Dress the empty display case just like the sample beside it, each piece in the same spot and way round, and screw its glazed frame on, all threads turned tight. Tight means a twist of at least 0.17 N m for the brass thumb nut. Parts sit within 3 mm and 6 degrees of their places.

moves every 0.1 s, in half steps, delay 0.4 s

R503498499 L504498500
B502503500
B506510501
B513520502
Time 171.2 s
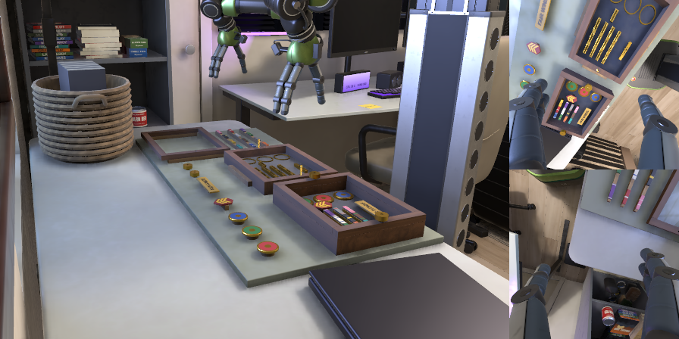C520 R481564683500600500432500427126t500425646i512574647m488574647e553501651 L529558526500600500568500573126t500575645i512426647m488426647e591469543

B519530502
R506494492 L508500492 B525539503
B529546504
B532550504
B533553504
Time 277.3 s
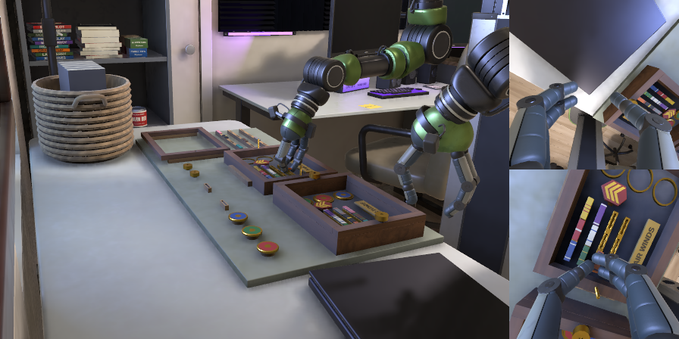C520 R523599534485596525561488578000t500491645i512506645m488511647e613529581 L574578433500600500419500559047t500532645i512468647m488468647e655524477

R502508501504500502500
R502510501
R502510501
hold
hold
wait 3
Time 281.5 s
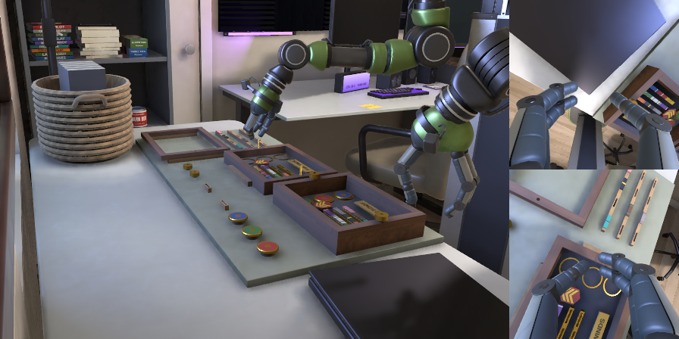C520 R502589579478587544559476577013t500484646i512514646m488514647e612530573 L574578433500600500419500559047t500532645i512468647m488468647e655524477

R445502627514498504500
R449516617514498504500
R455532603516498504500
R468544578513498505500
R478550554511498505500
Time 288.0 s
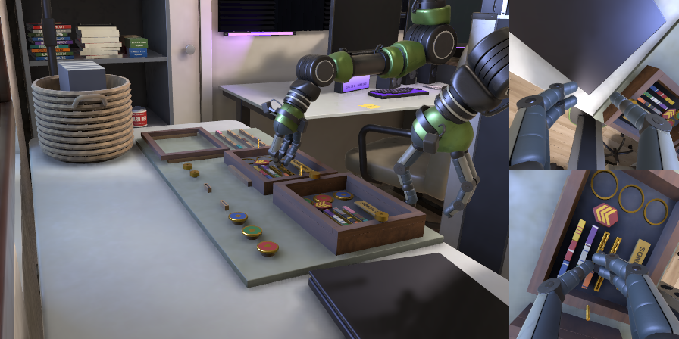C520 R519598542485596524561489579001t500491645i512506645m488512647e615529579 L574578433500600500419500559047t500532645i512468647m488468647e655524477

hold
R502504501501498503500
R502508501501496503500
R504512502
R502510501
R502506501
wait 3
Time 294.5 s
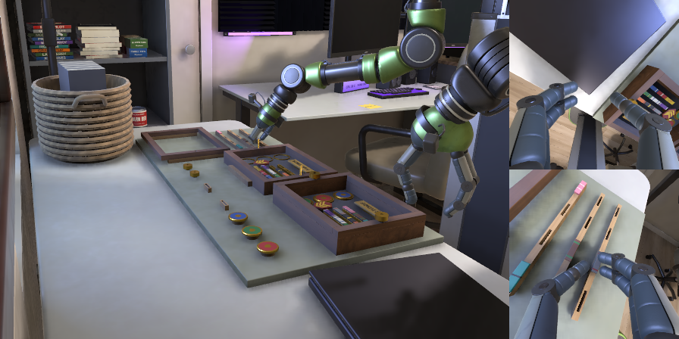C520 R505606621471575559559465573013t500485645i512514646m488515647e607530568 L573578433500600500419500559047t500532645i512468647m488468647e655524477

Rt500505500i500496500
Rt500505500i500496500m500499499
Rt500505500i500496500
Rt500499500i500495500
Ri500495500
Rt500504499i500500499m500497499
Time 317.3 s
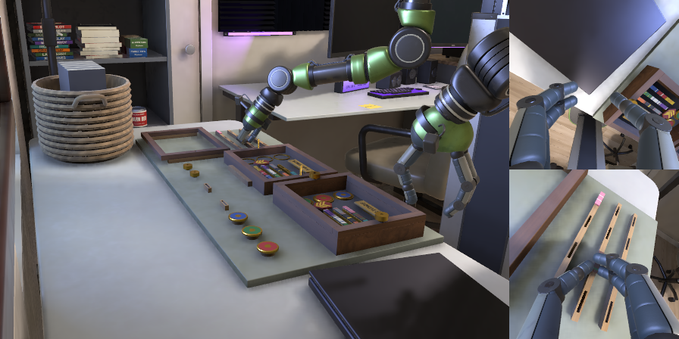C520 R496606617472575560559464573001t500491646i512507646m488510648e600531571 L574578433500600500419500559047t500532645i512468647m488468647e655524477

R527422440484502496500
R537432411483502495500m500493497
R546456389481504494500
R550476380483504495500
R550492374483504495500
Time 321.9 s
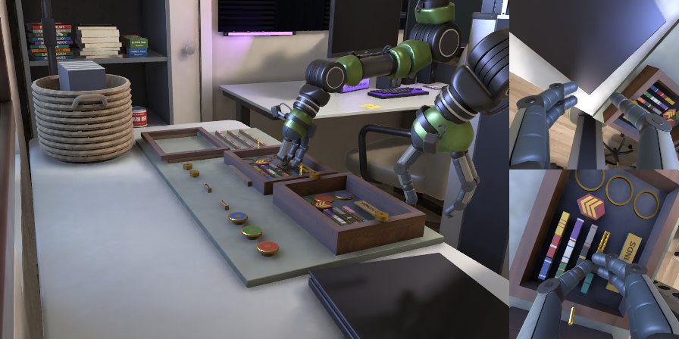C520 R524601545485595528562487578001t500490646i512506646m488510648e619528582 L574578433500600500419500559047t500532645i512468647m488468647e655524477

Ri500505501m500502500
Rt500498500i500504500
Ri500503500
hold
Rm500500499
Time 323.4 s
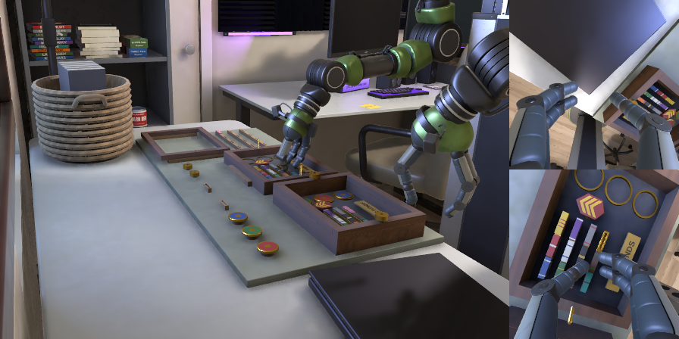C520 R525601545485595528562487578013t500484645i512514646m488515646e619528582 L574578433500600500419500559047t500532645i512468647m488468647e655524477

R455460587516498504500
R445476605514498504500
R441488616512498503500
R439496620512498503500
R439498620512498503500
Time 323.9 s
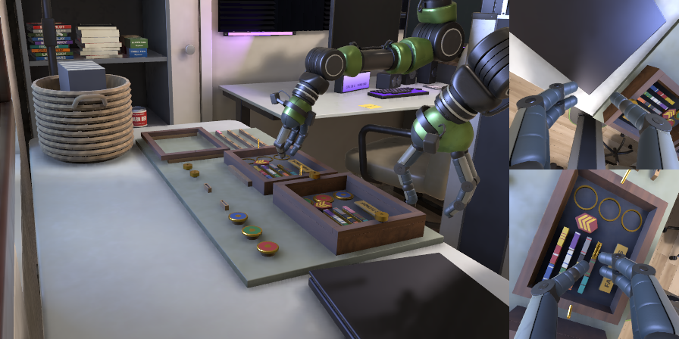C520 R521592552482593534561484577013t500484645i512514646m488515646e621528580 L574578433500600500419500559047t500532645i512468647m488468647e655524477

R439500620511498505500
R439500620511498505500
R439500620511498505500
R439498620512498503500
R438498622512498503500
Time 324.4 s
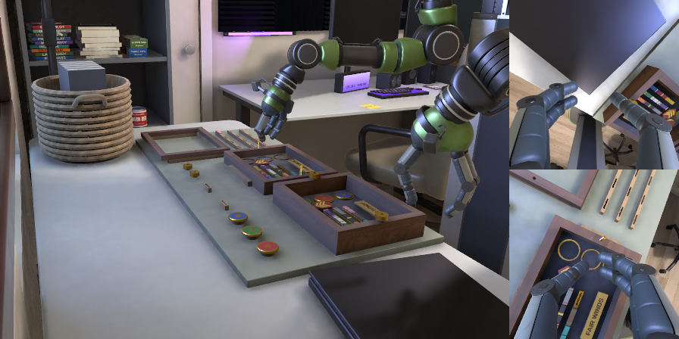C520 R510590574480590540560479577013t500484645i512514646m488515646e617529573 L574578433500600500419500559047t500532645i512468647m488468647e655524477

R438498622512498503500
R439498620512498503500
R439498620511498505500
R439498620511498505500
R441502616511498505500
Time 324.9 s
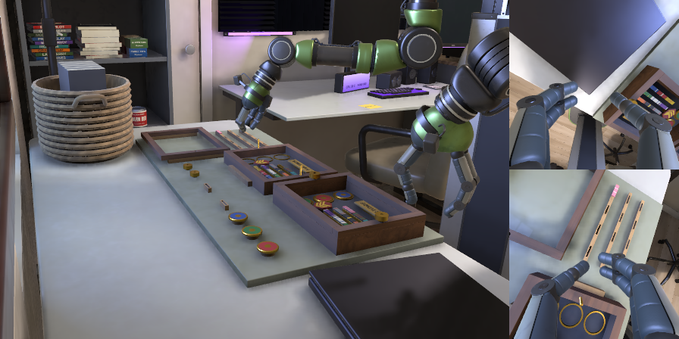C520 R495590602477585547560474576013t500484645i512514646m488515646e600531571 L574578433500600500419500559047t500532645i512468647m488468647e655524477

R447518606512498503500
R455536592514498504500
R467548569514498504500
R479548545
R490542524507498503500
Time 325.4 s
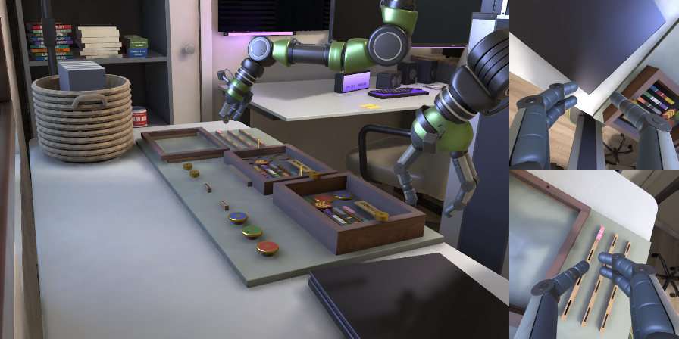C520 R482590624475581553559470575013t500484645i512514646m488515646e587530576 L573578433500600500419500559047t500532645i512468647m488468647e655524477

R498532510
R500518504
hold
hold
hold
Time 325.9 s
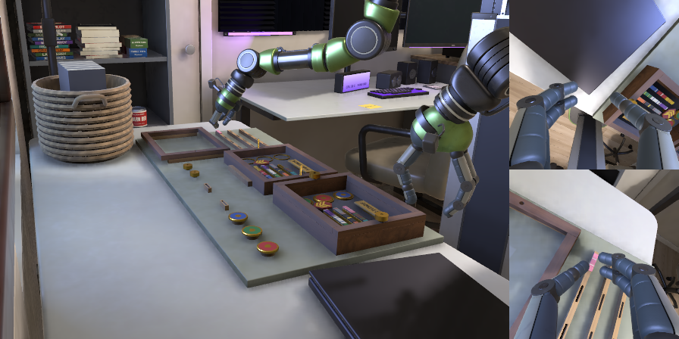C520 R475599639473576558559465573013t500484645i512514646m488515646e576527583 L573578433500600500419500559047t500532645i512468647m488468647e655524477

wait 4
R503508499
R503518497
R502522496
R501520498
hold
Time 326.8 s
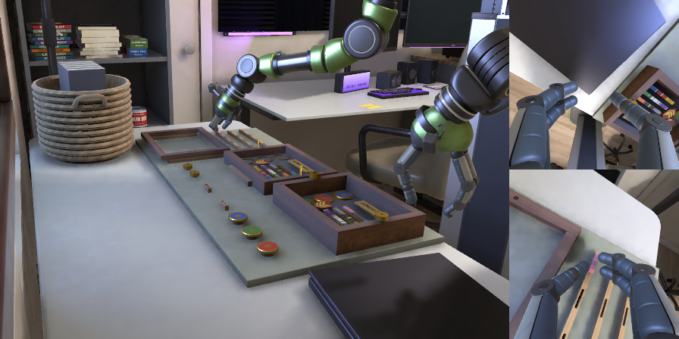C520 R475602639472576559559465573013t500484645i512514646m488515646e575527583 L573578433500600500419500559047t500532645i512468647m488468647e655524477

R502504501
hold
hold
hold
Rt500504500i500496500m500496500
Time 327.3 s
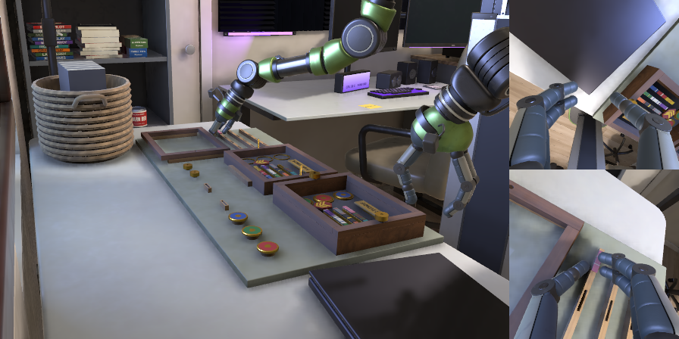C520 R475606639472576559559465573013t500484645i512514646m488515646e574526584 L573578433500600500419500559047t500532645i512468647m488468647e655524477

hold
Rt500504500m500496500
Rt500505500i500496500m500495500
Ri500496500
Rt500499500i500496500m500501500
Rt500499500i500496501m500501500
Rt500502499i500501500m500498499
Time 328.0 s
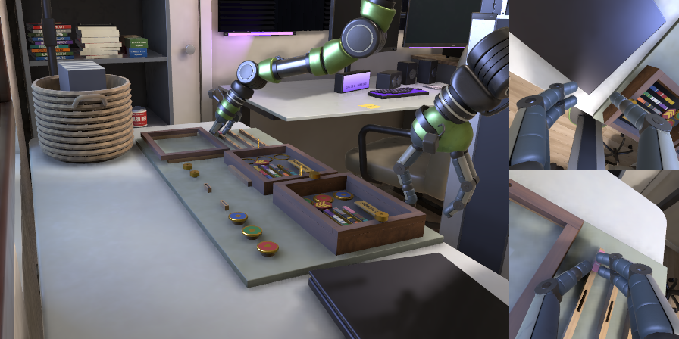C520 R475606639472576559559465573005t500489645i512510646m488511647e574526584 L573578433500600500419500559047t500532645i512468647m488468647e655524477

Rt500506498i500498498m500495498
Rt500506498i500498498m500494498
Rt500504499m500495499
Ri500499500
hold
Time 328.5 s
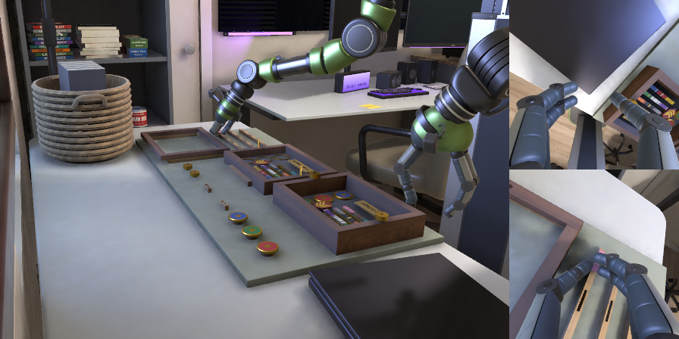C520 R475606639472576559559465573004t500489646i512508647m488511647e574526584 L574578433500600500419500559047t500532645i512468647m488468647e655524477

Rm500495498
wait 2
R503486499i500500501
R504468495498500499500
R511444485494502498500
R519426471488502497500
R531422446484502496500
R543430423483502495500
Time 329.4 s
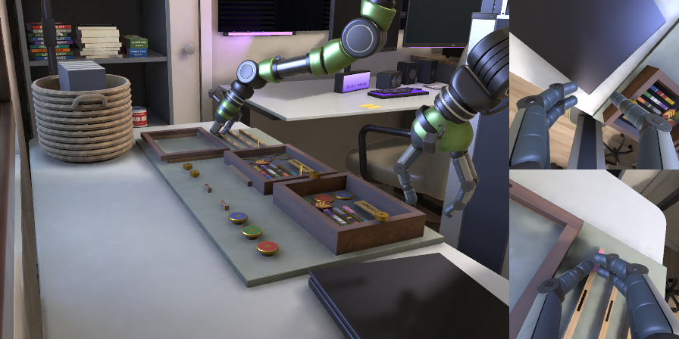C520 R475605639472576559559465573001t500491645i512507646m488511647e574526584 L573578433500600500419500559047t500532645i512468647m488468647e655524477

R555452399484504496500
R562474387486504496500
R566490382486502496500
R567496381486502496500i500499499
R567498381486502496500t500504498m500494498
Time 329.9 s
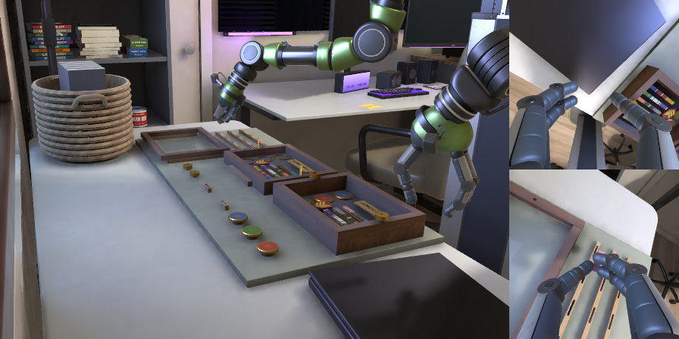C520 R480591628475582552559470575001t500491645i512507647m488511647e585529578 L574578433500600500419500559047t500532645i512468647m488468647e655524477

R567498381489502495500
R567498381489502495500
R567498381486502496500
R566498382486502496500
R564498382486502496500
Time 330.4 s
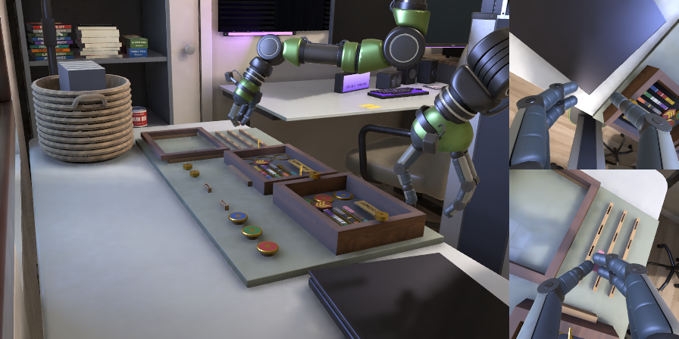C520 R493589603478587545560476577000t500491645i512506646m488511647e602530571 L573578433500600500419500559047t500532645i512468647m488468647e655524477

R564498382486502496500
R564500382486502496500
R562508387484502496500
R558520396484502496500
R546532420484502496500
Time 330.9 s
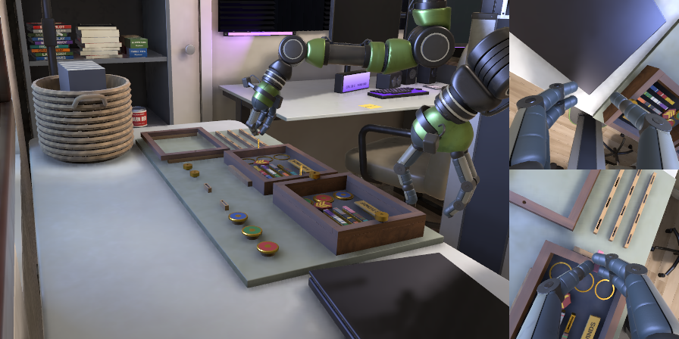C520 R507589577481591537560481577000t500491645i512506646m488511647e616529572 L574578433500600500419500559047t500532645i512468647m488468647e655524477

R532538444486502496500
R520538467t500502500
R511532485i500501500
R506520496
R503510499497500501500t500503499m500495498
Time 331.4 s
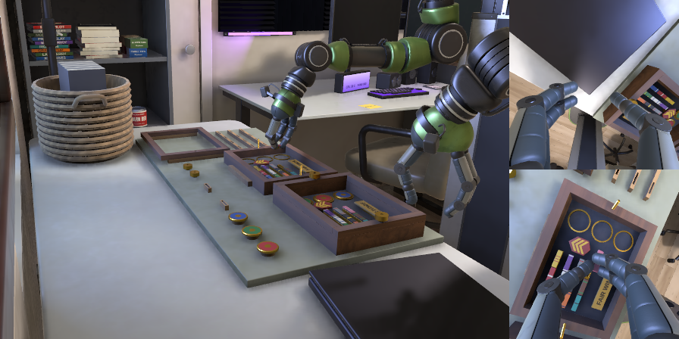C520 R518592557484594529561486578000t500491645i512506646m488511647e621528578 L574578433500600500419500559047t500532645i512468647m488468647e655524477

hold
hold
hold
hold
hold
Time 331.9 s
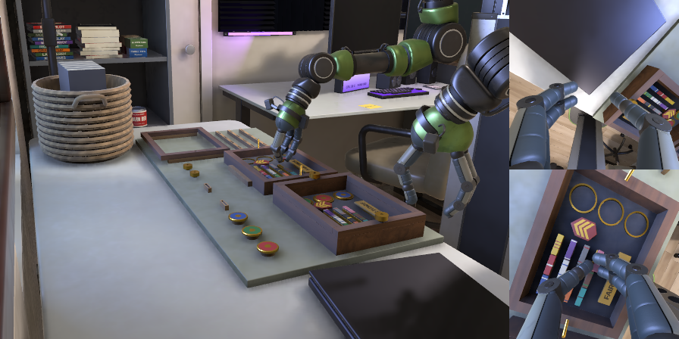C520 R521598553485596526561489578001t500490646i512507646m488510647e621528579 L574578433500600500419500559047t500532645i512468647m488468647e655524477

hold
R501502503502498501500
R502506505503496503500
R502510505
R503512503
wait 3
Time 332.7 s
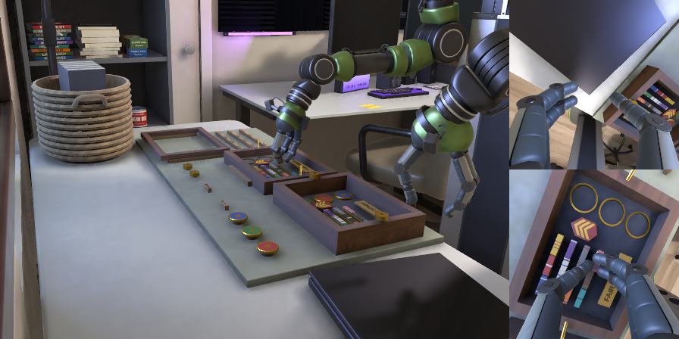C520 R521599553484595526560489579001t500490646i512507646m488511647e621528579 L574578433500600500419500559047t500532645i512468647m488468647e655524477

hold
hold
hold
Rt500501499m500497499
R504498502t500499500m500499500
Rt500498500i500502500m500502500
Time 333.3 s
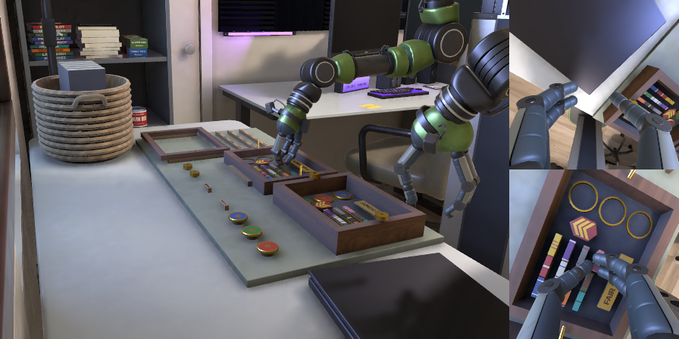C520 R521600553483595526560489579001t500490646i512507646m488510647e621528579 L574578433500600500419500559047t500532645i512468647m488468647e655524477

Rt500497500i500503500m500503500
Rt500496500i500505500m500504500
R502498501t500496500i500505501m500504500
Ri500504501m500502500
Ri500503501
Rm500499499
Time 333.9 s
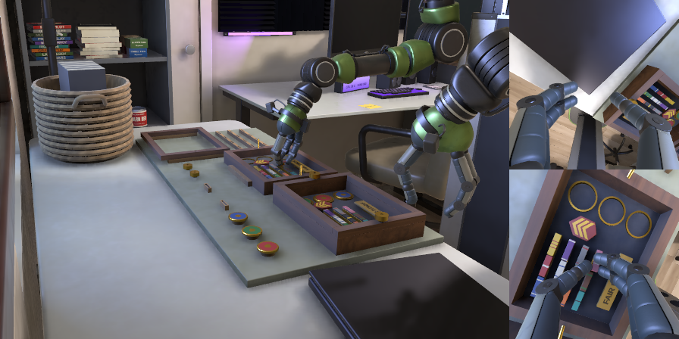C520 R521600553483595526560489579006t500488646i512509646m488513647e621528579 L574578433500600500419500559047t500532645i512468647m488468647e655524477

Ri500502500
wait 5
R500484500t500492500i500508500m500508500
R500470496498498499500t500484500i500516500m500517500
R498452480495492496500t500485499i500516500m500516500
R492444458492484492500
R482450423491480490500t500496500
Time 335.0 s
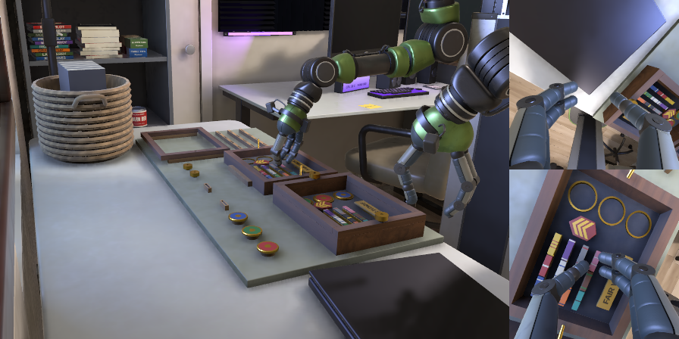C520 R521600553483595526560489579013t500484646i512515647m488514646e621528579 L574578433500600500419500559047t500532645i512468647m488468647e655524477

R477464393489480489500t500498500
R472480374491482490500
R472490365491484490500
R471496362490486492500
R472498360490486492500
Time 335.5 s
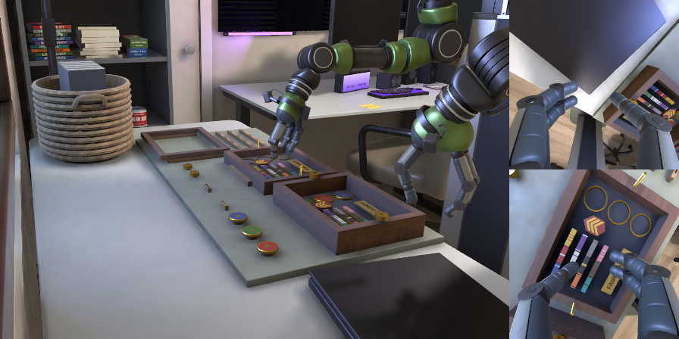C520 R519591544485597521553490584046t500468645i512531647m488531646e615529578 L574578433500600500419500559047t500532645i512468647m488468647e655524477

R472498360490484492500
R472496360492484492500
R472496360490486492500
R472496360490486494500
R469498361490486494500
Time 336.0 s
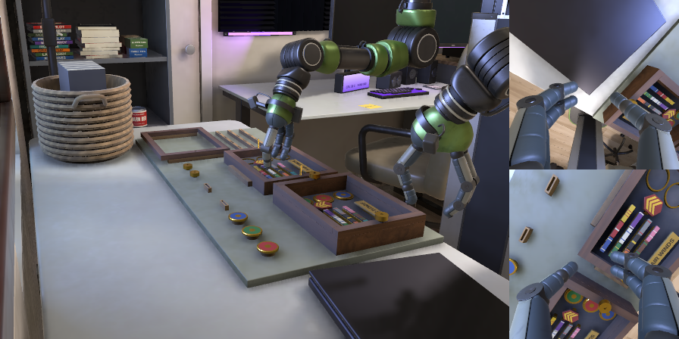C520 R513590515490599514542492590047t500467645i512532647m488531646e596530570 L573578433500600500419500559047t500532645i512468647m488468647e655524477

R471500362490484492500
R472510369490484492500
R477524384490484492500
R482540412490484494500
R489548439492486494500
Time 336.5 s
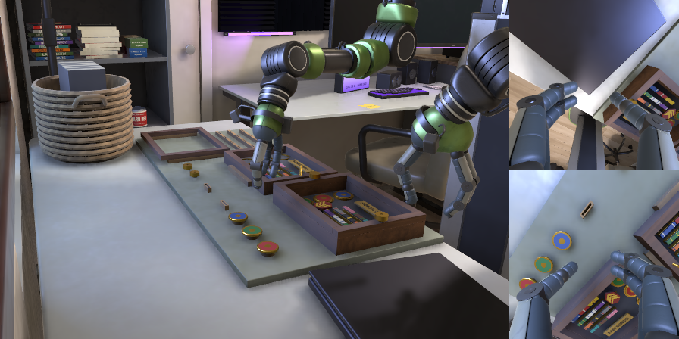C520 R507590489494600508532495594047t500467645i512532647m488531646e582528557 L574578433500600500419500559047t500532645i512468647m488468647e655524477

R494544467
R497534486496496498500
R501520498
R502508501
hold
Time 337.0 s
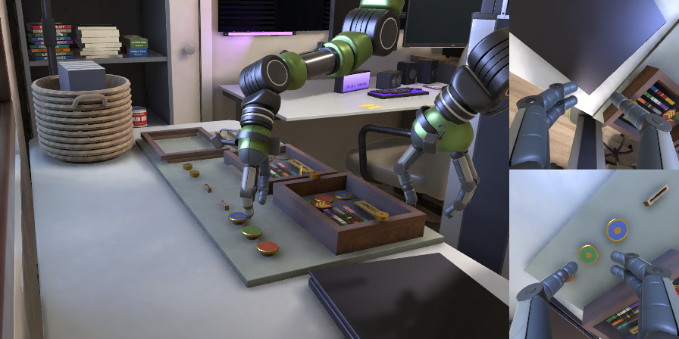C520 R502596466499600502521498598047t500467645i512532647m488531646e567519541 L574578433500600500419500559047t500532645i512468647m488468647e655524477

hold
hold
hold
hold
hold
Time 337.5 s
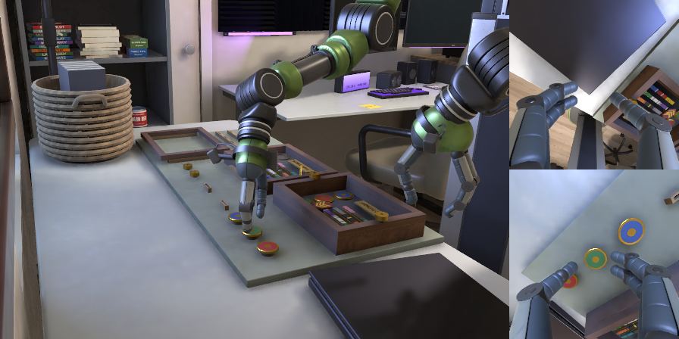C520 R501601464500600500519500598047t500467645i512532647m488531646e564517538 L574578433500600500419500559047t500532645i512468647m488468647e655524477

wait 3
R502510501
R504522502
R504526502
R504522502500498500500
R502516501
R502512501
hold
hold
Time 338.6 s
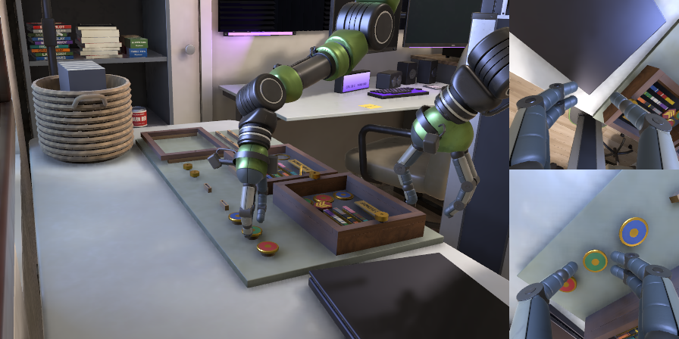C520 R502604464500600500519500598047t500467645i512532647m488531646e563516537 L574578433500600500419500559047t500532645i512468647m488468647e655524477

R502500501
hold
Rt500505500i500495500m500495500
hold
Rt500505500i500495500
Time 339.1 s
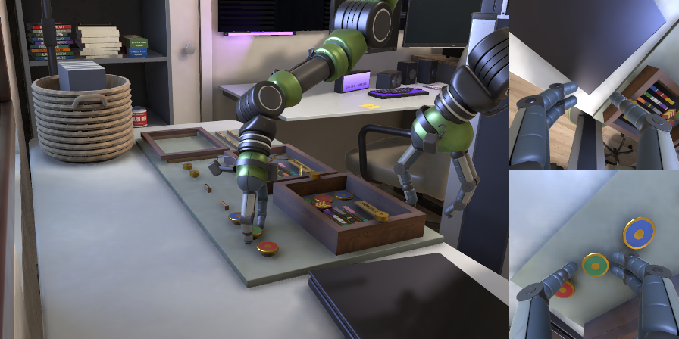C520 R502606464500600500519500598047t500467645i512532647m488531646e562515536 L574578433500600500419500559047t500532645i512468647m488468647e655524477

Rt500505500i500495500m500495500
Rt500505500i500495500m500495500
Rt500505500i500495500m500495500
Rt500502500i500499500m500499500
Rt500505498i500497499m500497499
Rt500508497i500494498m500494498
